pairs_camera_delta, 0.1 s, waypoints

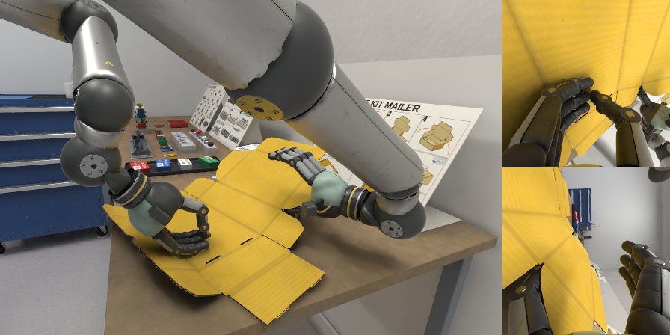R 65 31 594, -75 -20 62, -2 -94 -33, 105, tips 0 -62 145, 23 61 147, 0 61 147, -23 61 147. L -102 135 524, 54 62 56, 66 -73 18, 0, tips 0 14 144, 23 1 144, 0 0 143, -23 1 144. Base. Camera 310, 3 -95 -31

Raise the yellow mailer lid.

R: position x=-22 y=-10 z=-35 rotation rx=+20.5 ry=+0.8 rz=-17.3 grip=-15 thumb thumb_x=+0 thumb_y=+3 thumb_z=+1 index index_x=+0 index_y=+0 index_z=+0 middle middle_x=+0 middle_y=+0 middle_z=+0 ring ring_x=+0 ring_y=+0 ring_z=+0 | L: position x=-1 y=+10 z=+2 rotation rx=+5.0 ry=+2.2 rz=-8.1 grip=+2 thumb thumb_x=+0 thumb_y=-2 thumb_z=-1 index index_x=+0 index_y=-5 index_z=+2 middle middle_x=+0 middle_y=-9 middle_z=+3 ring ring_x=+0 ring_y=-4 ring_z=+2 | base forward=+0 left=-1 turn_left=+0.0
